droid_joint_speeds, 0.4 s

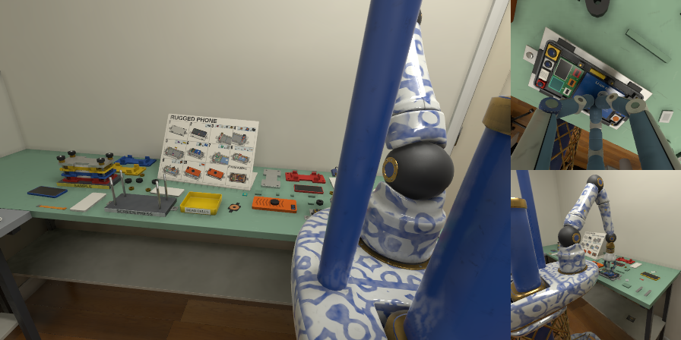R joints -8 32 -10 138 37 15 53, 362 8 37, -1 6 -100, 1 -100 -6, 3, tips 0 -12 143, 7 4 141, -8 4 142. Torso joints 589. Base. Camera -400 273 504, 92 6 -40, 9 -100 5

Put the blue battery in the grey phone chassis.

[-0.07, -0.07, -0.08, 0.01, -0.05, 0.07, 0.05, 0.72, 0.000, -0.044, 0.009, 0.050, 0.028, 0.013, -0.049, 0.027, 0.013, 0.000, 0.000, 0.000, 0.000]
